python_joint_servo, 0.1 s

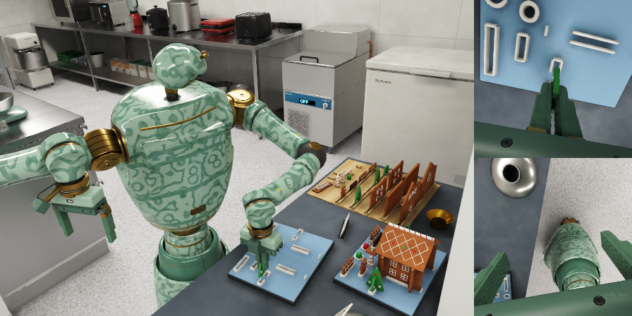R joints 152 80 -117 126 158 -131 144, 360 -361 322, 0 0 -100, -76 -65 0, 110. L joints 80 18 -84 94 107 -111 44, 474 39 77, -1 0 -100, 92 40 -1, 6. Torso joints 258. Base. Camera 1183 -416 871, -77 44 -47, 53 84 -9
right.servo_j([2.654, 1.390, -2.040, 2.201, 2.763, -2.282, 2.510])
right.gripper.move(0.110)
left.servo_j([1.402, 0.314, -1.467, 1.645, 1.866, -1.937, 0.775])
left.gripper.move(0.006)
torso.move(0.258)
base.move(0.000, 0.000, 0.000)

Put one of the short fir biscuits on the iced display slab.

right.servo_j([2.655, 1.392, -2.040, 2.202, 2.763, -2.283, 2.509])
left.servo_j([1.393, 0.314, -1.472, 1.654, 1.840, -1.928, 0.781])
